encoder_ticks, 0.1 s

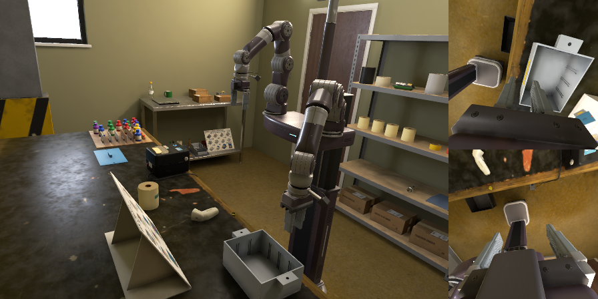R joints -6 -8 7 127 0 54 6, 311 -161 1337, 0 0 -100, 0 -100 0, 94. L joints 34 62 6 71 1 42 -121, 475 466 1070, -2 -2 -100, 100 6 -2, 34. Torso joints 953. Base. Camera 1109 1075 1622, -48 -81 -33, -87 49 5
1979,1959,2129,3491,2049,2660,2116,94,2434,2754,2119,2856,2055,2528,669,34,953,0,0,2048

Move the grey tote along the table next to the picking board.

1980,1959,2130,3491,2049,2660,2115,94,2443,2783,2116,2828,2048,2521,631,34,953,0,0,2048
